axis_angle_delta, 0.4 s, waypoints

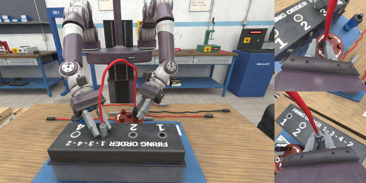R 674 -64 156, 60 44 -66, 58 -81 -1, 29. L 571 58 135, 38 -62 -69, -86 -51 -2, 29. Base. Camera 1010 9 425, -91 10 -41, 12 99 -1

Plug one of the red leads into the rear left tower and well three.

right position: -0.9 -0.5 0.7; rotation: -0.99 0.09 -0.07 0.3
left position: -0.6 0.8 0.7; rotation: 0.33 -0.78 0.53 0.2
base: 0.0 0.0 0.0
